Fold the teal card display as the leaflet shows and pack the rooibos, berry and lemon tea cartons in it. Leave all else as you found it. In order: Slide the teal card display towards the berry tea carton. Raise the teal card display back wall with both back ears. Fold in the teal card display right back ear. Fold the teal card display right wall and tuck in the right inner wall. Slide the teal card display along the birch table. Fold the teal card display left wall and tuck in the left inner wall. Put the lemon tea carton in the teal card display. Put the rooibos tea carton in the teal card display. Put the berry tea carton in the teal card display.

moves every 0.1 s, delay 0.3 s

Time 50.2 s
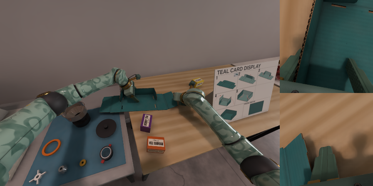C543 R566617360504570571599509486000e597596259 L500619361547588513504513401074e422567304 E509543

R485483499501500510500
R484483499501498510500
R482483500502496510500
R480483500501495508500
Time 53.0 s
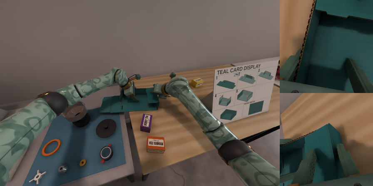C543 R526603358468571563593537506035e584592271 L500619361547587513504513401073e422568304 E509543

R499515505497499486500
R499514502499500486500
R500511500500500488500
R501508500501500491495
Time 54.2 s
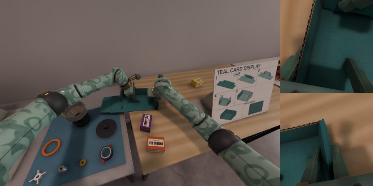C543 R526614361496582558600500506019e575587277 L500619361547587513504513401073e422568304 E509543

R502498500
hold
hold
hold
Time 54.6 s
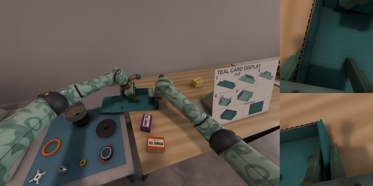C543 R527614361496582557600500507012e576587277 L500619361547587513504513401073e422568304 E509543

R501497500500500499490
hold
hold
R500498500
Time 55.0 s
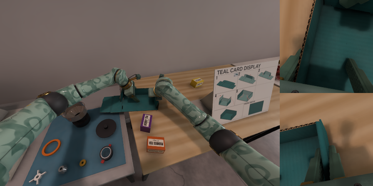C543 R528614361496582557600500507010e576587277 L500619361547587513505513401073e422568304 E509543

hold
hold
hold
R500503500500500501504
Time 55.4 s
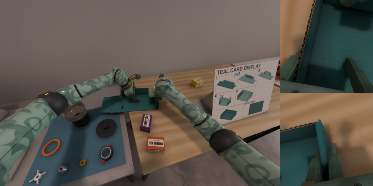C543 R528614361496582557600500507008e576587277 L500619361547587513505513401073e422568304 E509543

R500507500
R500509499e497506497
R500512499500500499509
R500515499
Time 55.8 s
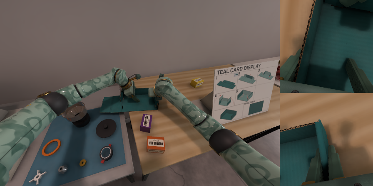C543 R528614361497582557600500507008e576587277 L500619361547587513505513401073e422568304 E509543

R500514500
R500514500
R500515501
R500516501
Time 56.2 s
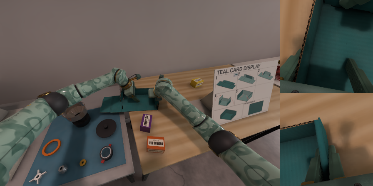C543 R528615361496582557600500507010e575588277 L500619362547587514505513401074e422568305 E509543

R500516501503500500510
R500516502503500500506
hold
R501514502505501500506
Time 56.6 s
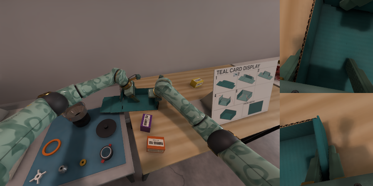C543 R528616361496584555600500507009e575588278 L500619362547587514505513401074e422568305 E509543

R501513502
hold
hold
hold
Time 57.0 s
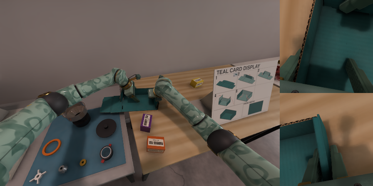C543 R528617361495584554600501507017e575588278 L500619362547587514505513401074e422568305 E509543

R500505502505501499505 L499498506501500501522
R500495501505501499511 L498490512501500501533
R499484497506500500500 L498479513
R499474489505499500508 L498470508
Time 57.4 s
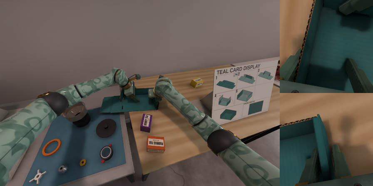C543 R528617361495584553600501507022e575588278 L500619362547587514505513401074e422568305 E509543

R499467482503497500500 L498464504
R499467480501496499509 L496462501500500499500
R497472478500494499500 L490464497499498498500
R492477476500490500510 L482467491499496496488
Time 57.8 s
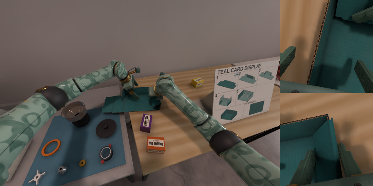C543 R527610358495582556600501508041e576588276 L499611365546587514505513401107e423563306 E509543

R486483473500487500500 L473469485499494494500
R484489474499486500500 L467473481498493494491
R489495483499490500500 L464474479497493493500
Re497502499 L467476480497493493500
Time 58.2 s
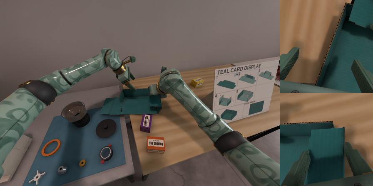C543 R525596347488581557598500521060e580587276 L493593364550585516510513401095e417556306 E509543

R499501499 L479486488498496496500
L493496496
hold
hold
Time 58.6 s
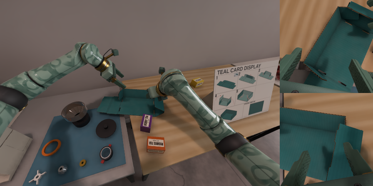C543 R521594342481582555595500532060e581588275 L479582356556581519522508403086e399554297 E509543

hold
hold
R500500499
R499499499 L500501499
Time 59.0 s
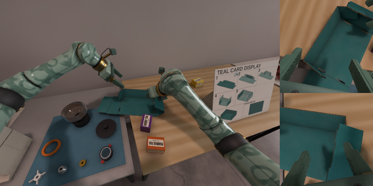C543 R521594342481582555595500532060e580588275 L478582356556581519522507403086e397554296 E509543

hold
hold
hold
L513509502501505502508
L527519504502511505516
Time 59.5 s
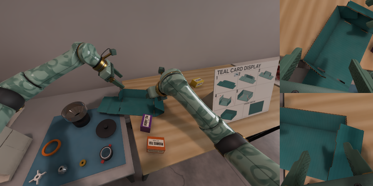C543 R521594341481582554595500532060e580588275 L478582355556581518522507403086e397554296 E509543

L533523505503513506500
L531523505503513506506
L528522504503511506500
L525523503502510505500
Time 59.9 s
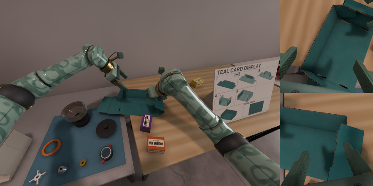C543 R521594341482582554595500532060e580588275 L486588357554583514510510401102e403555299 E509543

L517525502502507503500
R500500499 L509527501501504502500
L503528499
L501527498
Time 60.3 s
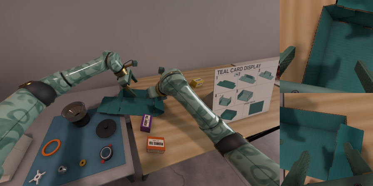C543 R521594341481582554595500532060e580588275 L498599358549587508492513401108e416556305 E509543

L500524498
L500520498
L500516499
L500512499
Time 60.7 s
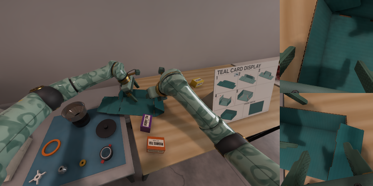C543 R521594341481582554595500532060e580588275 L499611358548587507490513401108e420562305 E509543

L499510499
L499508499501500500489
L499507497
L499506495501500501485
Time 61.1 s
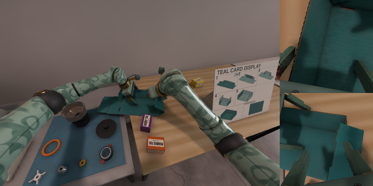C543 R521594341481582554595500532060e580588275 L499618358548587507490513401108e420566304 E509543

L499507492
L499506493500500500491
L499507491500500500500e496508495
L499506494e497507496
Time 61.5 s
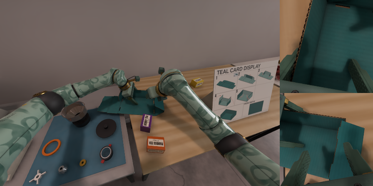C543 R521594341481582555595500532060e580588276 L499619357548587507490514401083e419567304 E509543

L501506498
R500499500500501500503 L503506503
R498498503501506500500 L506506509
R495497505501512500504 L508506515
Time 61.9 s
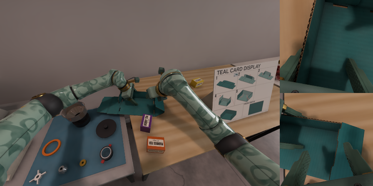C543 R521594342481582554595500532060e580588276 L499619354549587507490513401073e418568303 E509543

R494497506501515500500 L509506518
R494497506502515500503 L510506519
R494497505502515500500 L510506520
R494497505501514500500 L509506519
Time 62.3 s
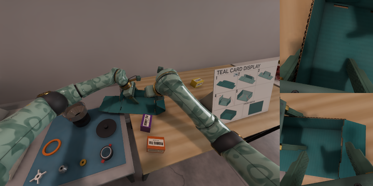C543 R520593343487581557597500523066e577587277 L501619358548587505490512401075e422567305 E509543

R497498503501508500500 L506506512
R499500501
hold
hold
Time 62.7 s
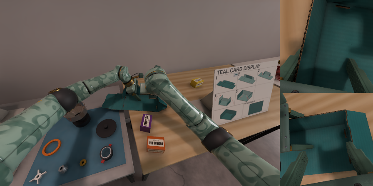C543 R517592345501580560600500499069e569586279 L505619365548587505489511401074e431566307 E509543

hold
hold
R501500502
R502501502
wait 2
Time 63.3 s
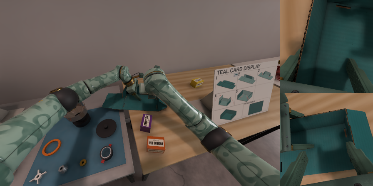C543 R517592345501580561600500498069e568586279 L505619366548587505490512401074e432565307 E509543

hold
R516499506501501506492 L501505501502499500494
R533498511502503512485 L501506500502499500488
R540498513502503515500e535508487 L501506499
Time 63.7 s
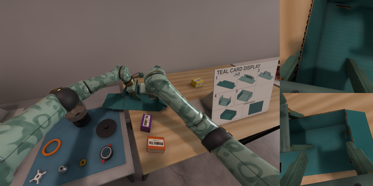C543 R517592345501580561600500499069e569586279 L505619366548587505490512401074e432565307 E509543

R538499513503503515496 L501506498
R534503512503502515500
R533507511503501515500
R529510510503501515500
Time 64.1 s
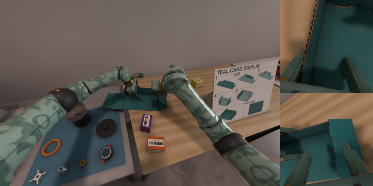C543 R530591350490577563598518495050e580588276 L505619365548587506490512401062e431566307 E509543

R522513509503501514500
R511517506503501511500
R501520503502501508497e498514485
R494521501501500506500e493514489
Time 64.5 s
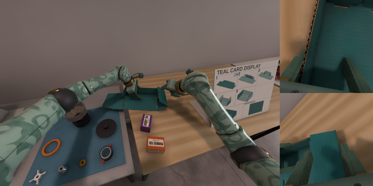C543 R544595354474570566592540494050e592592267 L505619365548587507490513401062e431566307 E509543

R489520501500500504500
R485510501500500501500
R482499501500500499500
R483495501500500497500
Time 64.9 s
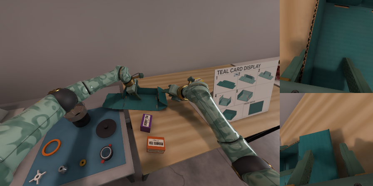C543 R544604356466565568586550494047e593597260 L505619365548587507490513401062e431566307 E509543

R485495501500500495494
R486496501500500494500
R487498501499500494492
R488500500498500494500
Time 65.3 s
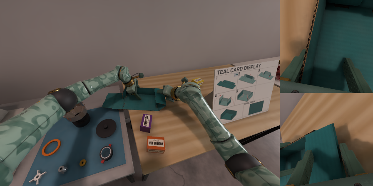C543 R537604356467566568587549494047e588598262 L505619365548587507490513401062e431566307 E509543

R490502501498499493496
R494507502497499491500
R497511504495499488500
R499514506494498487500
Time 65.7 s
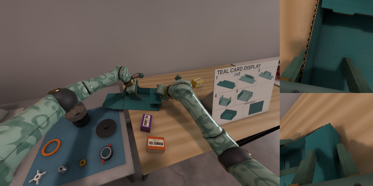C543 R531603356475570567592539494034e583597267 L505619365548587507490513401062e431566307 E509543

R499515507493498487497
R499515504495499487509
R498514502498500487500
R499511501499500489500
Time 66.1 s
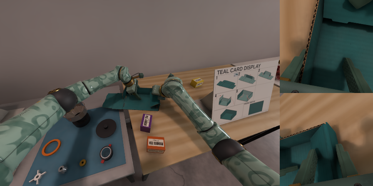C543 R530607358485577562597524494034e579593272 L505619365548587507490513401062e431566307 E509543

R500508500499500491495
R501504500
R501502500500500499490
R504500500500500500490
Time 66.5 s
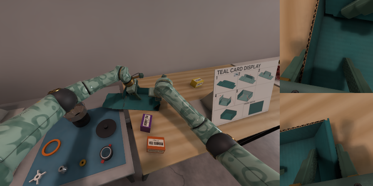C543 R529613359502582557600503494032e574590275 L505619365548587507490513401062e431566307 E509543

R503499500500500500490
R505498500500500500490e501503497
R505497500500500501492e501502497
R503496500500500500494
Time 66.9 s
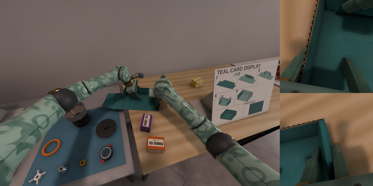C543 R531614359504582557600500494020e573590275 L505619365548587507490513401062e431566307 E509543

R502496500501500500495
L500506499
hold
hold
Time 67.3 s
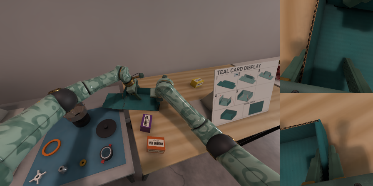C543 R532614359503582557600500494008e574591274 L505619365549587507490513401062e431566307 E509543

hold
R501501500
R501504500
R502506500
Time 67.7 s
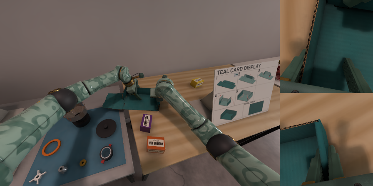C543 R532614359504582557600500494008e574591274 L505619365549587507490513401062e431566307 E509543

R502510500 L500506499501500501500
R502512500
R501514500
R501516500
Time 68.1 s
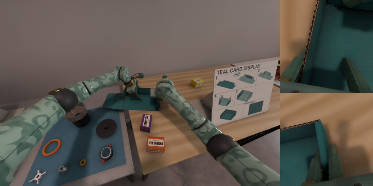C543 R532614359503582557600500494008e574591275 L505619365549587507490513401062e431566307 E509543

R501517500
R501517500
hold
hold
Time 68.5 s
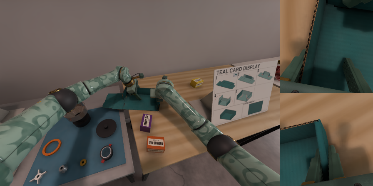C543 R532615360503581559600500494009e574591275 L505619365549587507491514401062e431566307 E509543

R501517500498500500513
R500518500
R500514500
R501514501502501499500
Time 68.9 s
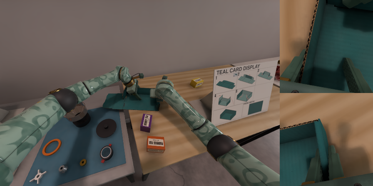C543 R532615360503581558600500494014e574591275 L505619365549587507491514401062e431566307 E509543

R501515502
R501515502
R501515502
hold
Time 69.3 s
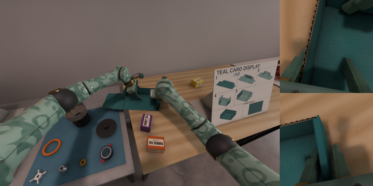C543 R532617359503584555600500494022e574591275 L505619365548587507491514401062e431566307 E509543

hold
R501517503
R501519503
R501521503
R501523503
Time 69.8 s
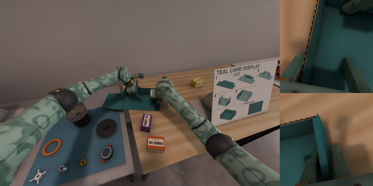C543 R532617359503584554600501494022e573591275 L505619365548587508491514401062e431566307 E509543

R500502502500500500500 L500502502500500500500
R500502502500500500500
hold
hold
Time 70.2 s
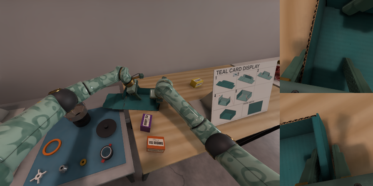C543 R532618359502585553600501494022e573591276 L505619366548587508491514401062e431566308 E509543

hold
hold
hold
R502507499506501499500 L500506500501500501500
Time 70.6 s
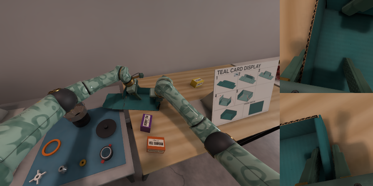C543 R532617359502586551600501494022e572590276 L505619365549587507491513401063e431566307 E509543

R503507499510501498500 L500508500501500502500
R503502499 L500509500
R502496498504500499500
R502495499
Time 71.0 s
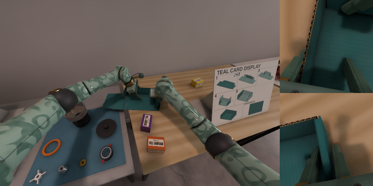C543 R532617359503584555600501493022e573590275 L505619365549587507491514401063e431566307 E509543

hold
hold
R500501501
R500500501501500500514
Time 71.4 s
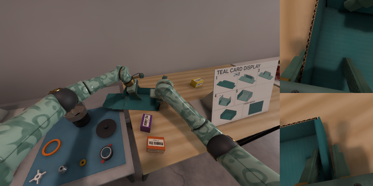C543 R532614359504581558600500493022e574591274 L505619365548587507491513401062e431566307 E509543

R499497501
R499494500500500500512
R498493500
R497495501
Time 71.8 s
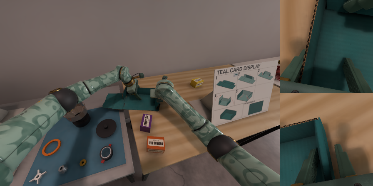C543 R532614359504581559600500493036e575592274 L505619365548587507491513401062e431566307 E509543

hold
hold
hold
R498505501500500502490
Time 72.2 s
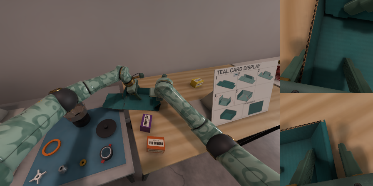C543 R531612359504581559600500493042e574591275 L505619365548587507491513401062e431566307 E509543

R497509501500500503486
R498509501500500500500
R499508500499500497488
R502505500
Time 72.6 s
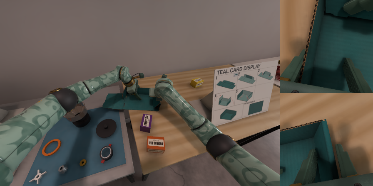C543 R531612359503581559600501493033e574591275 L505619365548587507491513401062e431566307 E509543

R502503500500500500491
R504501500500500500491
R502500500500500500495
hold
